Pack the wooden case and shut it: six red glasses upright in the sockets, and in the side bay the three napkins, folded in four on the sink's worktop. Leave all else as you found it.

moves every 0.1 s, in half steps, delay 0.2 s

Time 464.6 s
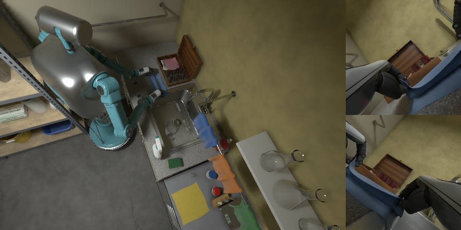C565 R525808432547571552560431541000t515545622i522555625m504553624e465767332 L504808478564572525437569464000t515455622i522445625m504448623e393765479

R510476506505500493500 L514474504504500491500
R513474507505500493500 L515476506504500491500
R512474505505500493500 L516476507505500493500
R512476505505502493500 L516476507505500493500
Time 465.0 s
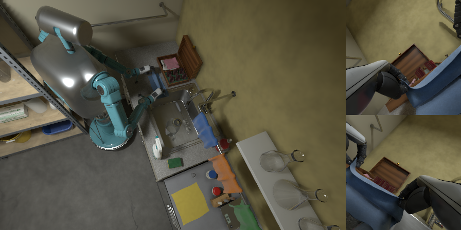C565 R527803433550567555556427538000t515545622i522555625m504553624e466767332 L507802479569567527441574466000t515455622i522445625m504448623e394764479

R515478506505502493500 L517476506504500491500
R516478507505500493500 L518478508504500491500
R517478506505500493500 L518478508503500494500
R518480508503500494500 L521480509504500495500
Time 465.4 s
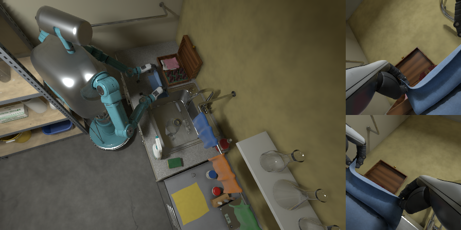C565 R530798434554562557553422535000t515545622i522555625m504553624e466767333 L511797481573562529446578468000t515455622i522445625m504448623e397763478

R519482510504500495500 L524482510504500495500
R521484509503500496500 L524484510502500495500
R524490510 L525490511
R524498510 L526494511
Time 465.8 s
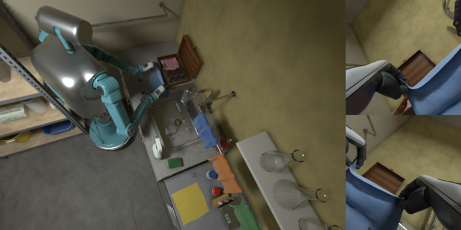C565 R534793436557558559549419533000t515545622i522555625m504553624e469767335 L516793483575558531449581471000t515455622i522445625m504448623e400760477

R521506509499500503500 L524506510499500503500
R516514505497500504500 L518518508498500505500
R508520502497500506500 L508524502496500509500
R500522500495500507500 L496526497494500510500
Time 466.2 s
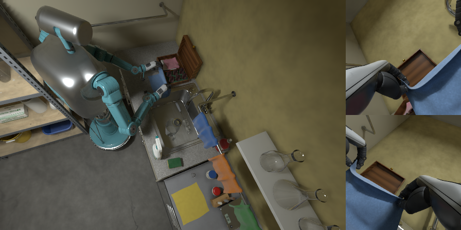C565 R539793438556559558550420533000t515545622i522555625m504553624e471768337 L521793485575559531449581470000t515455622i522445625m504448623e406757474

R492524498493500508500 L488526495494500510500
R485524494493500508500 L483524494495500507500e488508511
R483522494495500507500 L480522493497500506500e484510513
R482520492497500506500 L479518491497500506500e480514513
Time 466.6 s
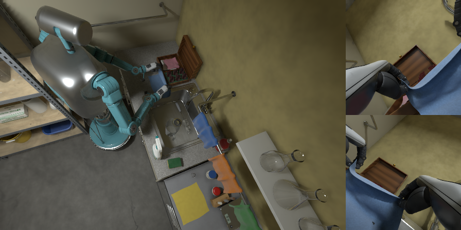C565 R538798438553564556554424536000t515545622i522555625m504553624e472768338 L520799484571565528444576467000t515455622i522445625m504448623e407757472

R482518492497500506500 L478518489497500506500
R479518491497500506500 L476518490497500506500
R479518491496500505500 L476518490
R479518491497500504500 L476516490497500504500
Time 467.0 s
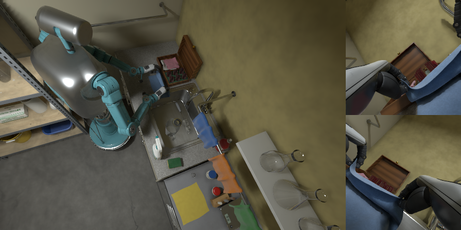C565 R534803436550568554557428538000t515545622i522555625m504553624e470768336 L515803482568568527440573466000t515455622i522445625m504448623e403759474

R479516491497500504500 L476516490496500505500
R479516491497500504500 L476516490496500505500
R480516493497500504500 L476516490498500505500
R482514492497500504500 L479514491
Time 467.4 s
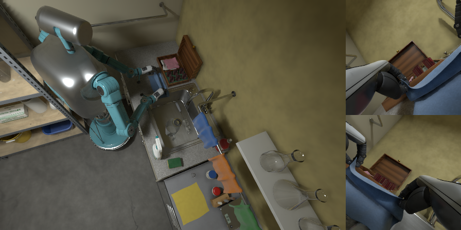C565 R530806434548570553559430540000t515545622i522555625m504553624e468768335 L510806480566571525438570464000t515455622i522445625m504448623e398763476

R484512493497500504500 L483512494499500503500
R488510495497500504500 L485512494497500504500
R490508499 L491508496
R493506499 L492506498
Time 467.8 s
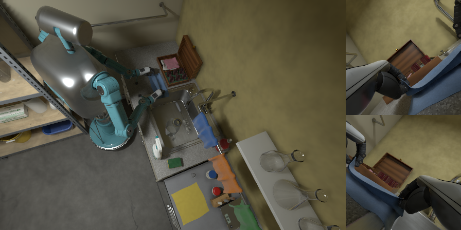C565 R526809432546573551561432541000t515545622i522555625m504553624e466768333 L506809478564573524436568463000t515455622i522445625m504448623e394765477

R496504497
hold
hold
hold
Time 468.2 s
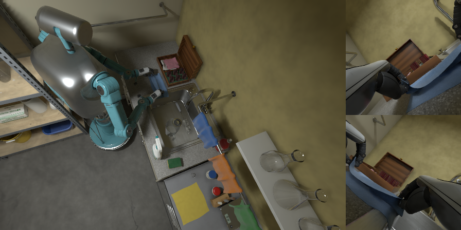C565 R525810432545573551562433541000t515545622i522555625m504553624e465768333 L504810478563574524436567463000t515455622i522445625m504448623e393766477

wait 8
R498502501 L499502498
R497504499498500501500 L497504499498500501500
R494506497499500503500 L495506498
R492508498499498503500 L494508497499500503500
R492508498499498503500 L494510497499500503500
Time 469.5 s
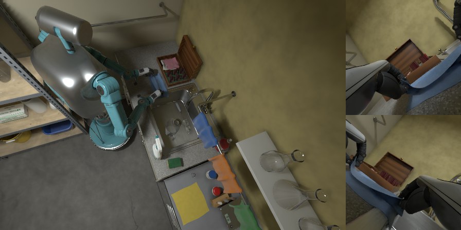C565 R524811432545574551562433542000t515545622i522555625m504553624e465768333 L504811478563574524436567462000t515455622i522445625m504448623e393766477

R493508495497500504500 L494510497499500503500
R493508495 L494508497499500503500
R493508499 L494506497499500503500
R496506500 L497506499
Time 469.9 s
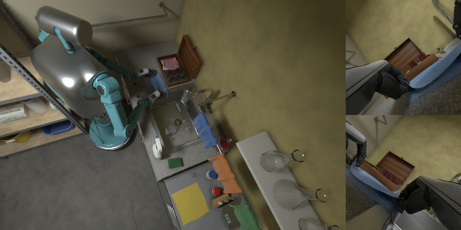C565 R523813431543575550563435543000t515545622i522555625m504553624e465767332 L502813477562575523434565462000t515455622i522445625m504448623e392767477

R497504499498500501500 L497504499498500501500
L499502498
hold
hold
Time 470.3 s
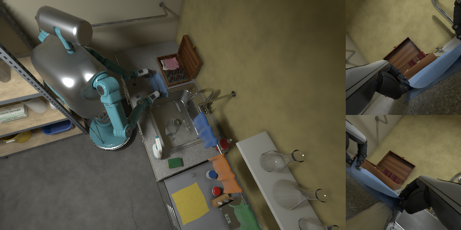C565 R522814431543576549564436543000t515545622i522555625m504553624e464767332 L502814476561576522434564462000t515455622i522445625m504448623e391767477

hold
R503498501i498489496 L504498503i498511496
R504494503t501505498i499494498m500501500 L506494503t501496498i498506497m500498500
R505492504t501492501i499504500m500508501 L506494503t501508502i499496500m500491502
R506494506t500483503i500510501m500513502 L506494503t501516503i500490501m500486502
R507494505t501482503i500511501m500512502 L505494504t501518503i500488501m500487502
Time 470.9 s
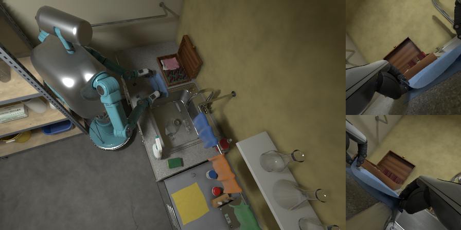C565 R522813431543576549564436543000t515545622i521555625m504553624e464767332 L502814477561576522434564462000t514455622i521445625m504448623e392767477

R506494503t500487502m500507501 L505494504i500491501m500493501
R506494503t500495500i500503500 L506494503t500506500
R504496503 L506494503t500501500i500499500
R498498501 L500496500
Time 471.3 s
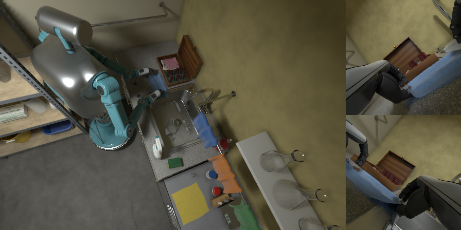C565 R523812432543576549564436543022t515528625i521566626m504566626e466767333 L503812477561576522434564462023t515471624i521434626m504434626e392766477

R492498498 L491498496i500501500
R483498494 L481500495e486504512
R476498490 L475498491
R471496489 L471496489
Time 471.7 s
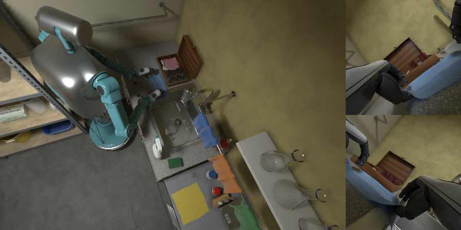C565 R523811432543576549564436543024t515527624i521566626m504567626e466767332 L503811477561576522434564461024t515473624i521433626m504434626e392766478

R470494487 L469496485
R471492489 L473494488
R476492490i500501500 L477490492t500501500i500499500m500499500
R482490492502498499500 L480490493502498499500
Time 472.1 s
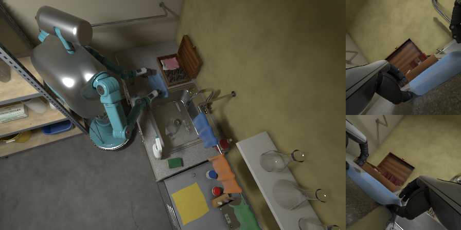C565 R518810430543576549564436543024t515527624i521566626m504567626e463766329 L497811475561576522434564461024t515473624i521434626m504434626e387768480

R483490491t500499500m500501500 L481490495503498498500
R483488489503498496500i500501500 L480488493504498495500t500501500i500499500
R481486486504498495500t500498500i500501500m500502500 L476486493505496493500t500501500i500498500m500499500
R479486487504498495500 L473486492505496493500
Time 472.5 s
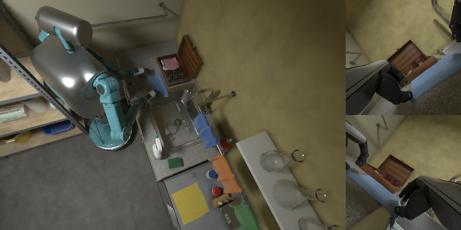C565 R513808428543575550563436543024t515527624i521567626m504567626e461764326 L493809473561576524434565462025t515473624i521433626m504433626e383769482

R479486487503498496500t500498500i500501500 L475486491504498495500t500502500m500498500
R480486488503498496500i500501500 L476486495504498495500t500501500
R483486489503498496500i500501500m500501500 L479488496504496495500t500501500
R488490491503498496500i500501500 L484490495
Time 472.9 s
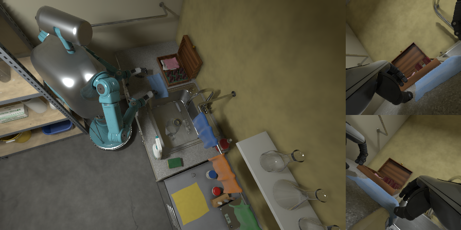C565 R509805425544573553560433542028t515525624i521568626m504569626e458762323 L488805472564572528438569463028t515474624i521431626m504432626e378771482

R492494493 L488494495503498496500
hold
hold
R500500500 L500500500
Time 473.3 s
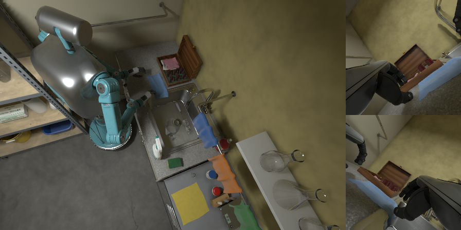C565 R506803423545571554558431542029t515525624i521569626m504569626e456760320 L484803471565569531441572463029t515475624i521431626m504431626e375772482

hold
R500498500t500499501i500501500 L498498501
R501494502501498497500 L493492504503498498500
R502488503503496496500t500498500m500501500 L487486510506494494500t500501500i500499500m500499500e494500506
R500482504504496495500i500501500 L478478514509488491500e490500506
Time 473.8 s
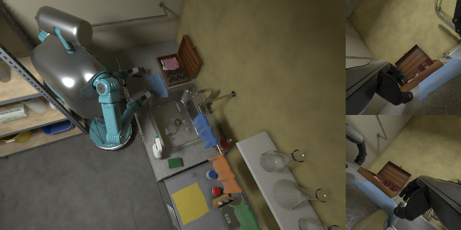C565 R506803423545571554558430542030t515524625i521570626m504569626e456760320 L484803471566569531441572463029t515475624i521431626m504431626e375772482

R500478504504496495500m500502500 L472470520511486487500t500502500i500498500
R503472505505496493500t500498500i500502500m500502500 L467464523515484485500i500499500
R504470507505494493500i500502500m500502500 L463460525516482484500i500499500m500499500
R504466507507492492500t500497500i500503500m500502500 L464458527518480483500
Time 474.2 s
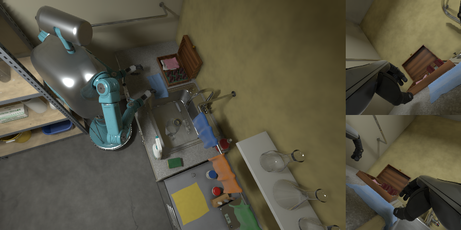C565 R506798424546568558554427542033t515523624i521571626m504571626e457759320 L479797475567561541450579464031t515476624i521430626m504430626e372772483

R505462509507492492500 L464460527518480483500t500501500i500499500
R508460510506490490500t500497500i500503500m500503500 L461462529516480484500
R508460510506490490500 L458464532516480484500
R508462510507490492500t501497500i500502500m500503500 L454468537519478485500e484498509
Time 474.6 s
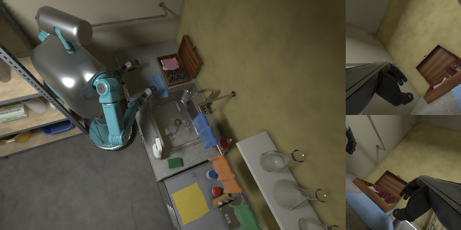C565 R507791426547562563547422541038t515520624i521574626m504573626e460756318 L471788481567547557465588469033t515477624i521429626m504429626e368773483

R508466510508490493500t501498500 L452470541519478485500
R509468509508490493500t500497500i500502500m500502500 L449472544517478486500
R508470507506490494500 L449474544518478488500
R506474506506492494500t500498500i500502500m500502500 L452476541517480489500
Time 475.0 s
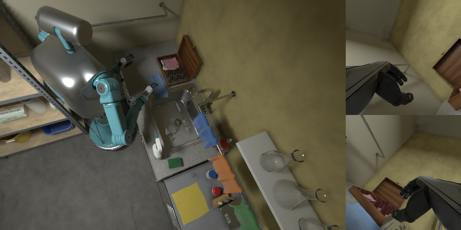C565 R509783428545556569539418541043t515517624i521576626m504576626e466753317 L461780490562532572479595476034t515478624i521429626m504429626e364773485

R506478506504492495500i500502500 L455478539517480489500e485494515
R506480506504494495500t500499500 L462480535513482490500
R505484504503496496500t500499500m500501500 L470484528512486493500
R504486503503496496500t500499500i500501500 L478488522509490495500
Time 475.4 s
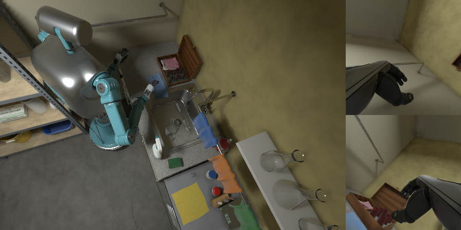C565 R510777430543552574534415540047t515516624i521578626m504578626e471750317 L450775499552518583490598486034t515478624i521429626m504429626e359773487

R504490503 L483492514507492496500
R503494501502498499500 L490496508
hold
R500500500
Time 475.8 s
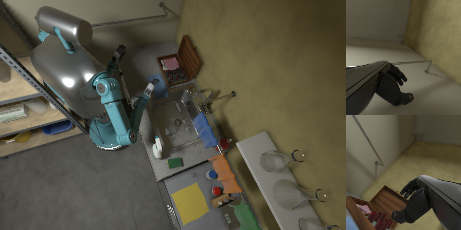C565 R511775430542550576531414540049t515515624i521579626m504579626e473749317 L445772503547511588494599491034t515478624i521429626m504429626e358772488

hold
hold
Le487512477
Le474524453
L500500500e469530440
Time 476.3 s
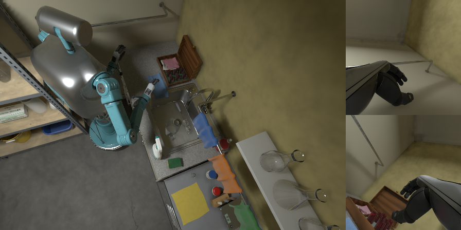C565 R511774430542549576531413539049t515515624i521579626m504579626e474749317 L445772503547511588494599491034t515478624i521429626m504429626e357772488

Le473528435
Le476524431
Le481520428
Le486516425
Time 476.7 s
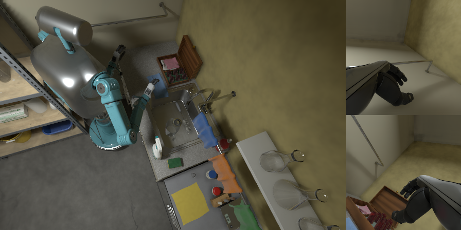C565 R511774430542549576531413539049t515515624i521579626m504579626e474749317 L445772503547511588494599491034t515478624i521429626m504429626e352777477

Le492514424
Le497510424
Le501506436
hold
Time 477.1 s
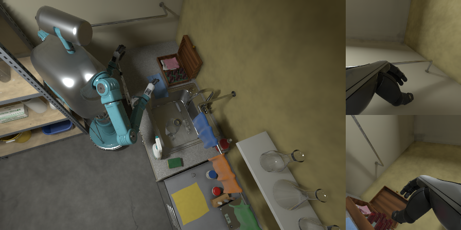C565 R511774430542549576531413539049t515515624i521579626m504579626e474749317 L445772503547511588494599491034t515478624i521429626m504429626e349781461

hold
L498500501
hold
hold
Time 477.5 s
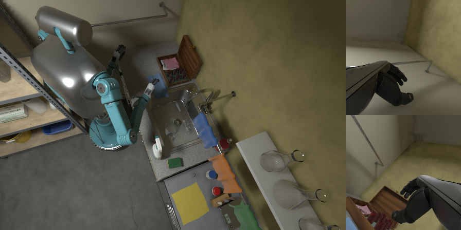C565 R511774430542549576531413539049t515515624i521579626m504579626e474749317 L445772503547511588494599491034t515478624i521429626m504429626e349782453

R500502500
R503506505497498499500
R510512510490494499500
R516520516486492499500e510506510
R522528520481490499500e508514514
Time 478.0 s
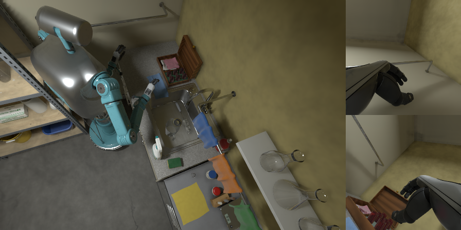C565 R511775431542550576530414540049t515515624i521579626m504579626e474749317 L445772503547511588494599491034t515478624i521429626m504429626e349782453

R528534521477486499500e508516518
R532536521472482499500e512516521
R534536520470480500500e514518524
R537534516470480500500e516520528
